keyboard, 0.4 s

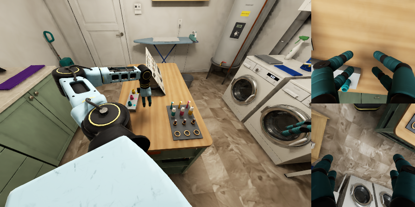R 476 308 122, 0 100 0, -52 0 86, 112, tips 19 -66 131, 19 66 131, -19 66 131, -19 -66 131. L -63 496 498, 0 100 0, 19 0 -98, 38, tips 19 27 131, 19 -27 131, -19 -27 131, -19 26 131. Base. Head 59 45. Camera 594, 0 71 70, 100 0 0

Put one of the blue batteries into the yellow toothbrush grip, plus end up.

L> d77 r1 s58 i1 q10
